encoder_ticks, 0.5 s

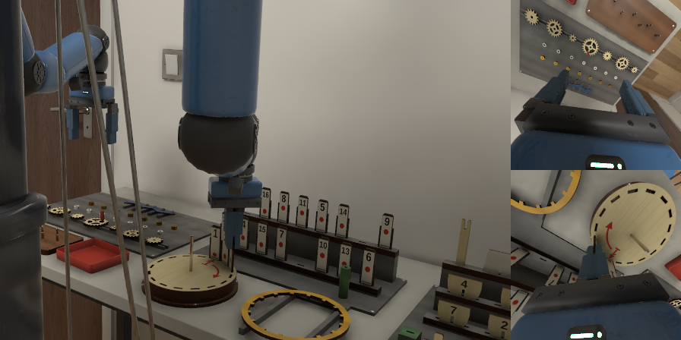R joints -15 -6 97 0 -91 -15, 384 -135 89, 0 0 -100, -50 86 0, 3. L joints 9 23 84 0 -107 -9, 565 296 224, 0 0 -100, 0 100 0, 94. Torso joints 845. Base. Camera -555 -462 455, 93 29 -22, 31 -95 6
1879,1975,3156,2048,1013,1873,3,2156,2312,3000,2048,832,1940,94,845,0,0,2048

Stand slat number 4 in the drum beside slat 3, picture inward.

1879,1975,3165,2048,1005,1873,16,2156,2312,3000,2048,831,1940,94,845,0,0,2048
